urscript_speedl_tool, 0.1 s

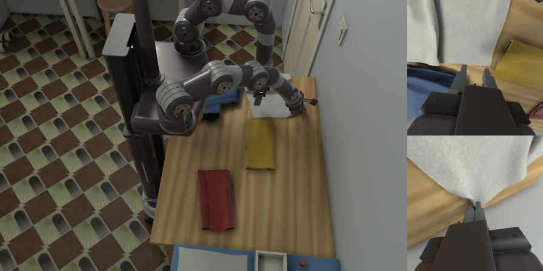R 454 1308 1039, 48 85 23, 15 -33 93, 6. L 236 1255 1063, -1 100 3, 1 3 -100, 39. Base. Camera 2140, -1 83 57, 100 1 0

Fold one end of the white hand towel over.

speedl(in_tool([0.000, 0.000, 0.000, 0.00, 0.00, 0.00]), a=5) # right
rq_move(235) # right
speedl(in_tool([0.007, 0.079, 0.083, 0.09, -0.01, -0.01]), a=5) # left
rq_move(150) # left
set_base([0.000, 0.000, 0.00])
